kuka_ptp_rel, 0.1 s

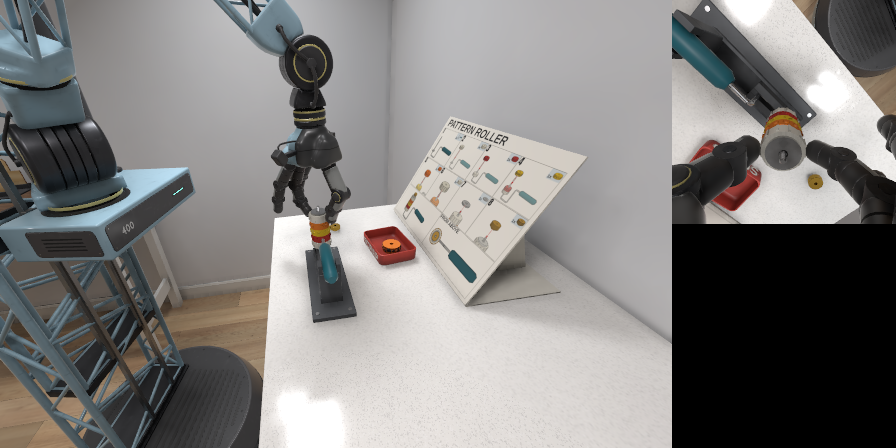R joints 36 21 42 124 -22 41 -125, 567 0 132, 0 0 -100, -82 58 0, 42, tips 0 -34 175, 30 94 176, 0 31 178, -30 94 176. Torso joints 545. Base. Camera 649 -580 404, -7 88 -47, 100 5 -6

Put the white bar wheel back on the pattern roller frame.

PTP_REL {A1 0.61, A2 -0.76, A3 0.59, A4 -0.25, A5 0.85, A6 0.81, A7 -0.75}
GRIP(49.8)
SET_thumb({thumb_x 0.0, thumb_y -3.2, thumb_z 0.0})
SET_index({index_x 0.0, index_y 4.0, index_z -1.0})
SET_middle({middle_x 0.0, middle_y 4.2, middle_z -0.2})
SET_ring({ring_x 0.0, ring_y 4.0, ring_z -2.0})
